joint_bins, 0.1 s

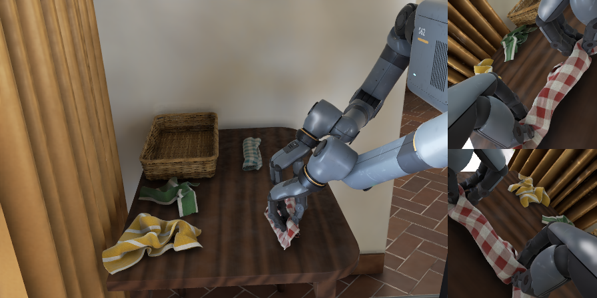R joints 15 25 -55 114 -3 -78 54, 472 -5 54, 1 0 -100, 98 20 1, 0, tips 17 35 123, 24 52 124, 6 47 125, -13 47 121. L joints 60 73 -101 121 15 -33 77, 493 146 53, -1 0 -100, -88 48 0, 1, tips 17 -32 124, 24 -50 124, 6 -50 124, -13 -46 120. Torso joints 659. Base. Camera 647 1064 648, -1 -92 -40, -100 3 -4

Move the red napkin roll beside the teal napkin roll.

123 135 130 135 129 130 126 1 128 128 128 128 128 128 128 128 128 128 128 128 124 124 131 132 125 120 131 1 128 127 128 128 129 128 128 128 128 128 128 128 128 128 128 128
